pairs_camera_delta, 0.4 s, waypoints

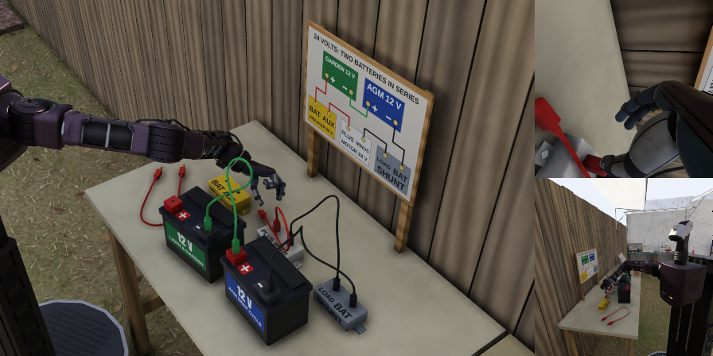R 7 57 1810, 27 96 -2, 92 -26 29, 38, tips 12 14 105, 20 65 105, 5 65 105, -8 34 55, -18 34 48. Base. Camera 2115, 0 -76 -65

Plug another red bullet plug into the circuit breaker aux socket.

position x=-9 y=-3 z=+1 rotation rx=+17.1 ry=-2.5 rz=+8.0 grip=+1 thumb thumb_x=+0 thumb_y=-1 thumb_z=-1 index index_x=+0 index_y=+0 index_z=+0 middle middle_x=+0 middle_y=+0 middle_z=+0 ring ring_x=+0 ring_y=+0 ring_z=+1 little little_x=+0 little_y=+0 little_z=+1 | base forward=+0 left=+0 turn_left=+0.0
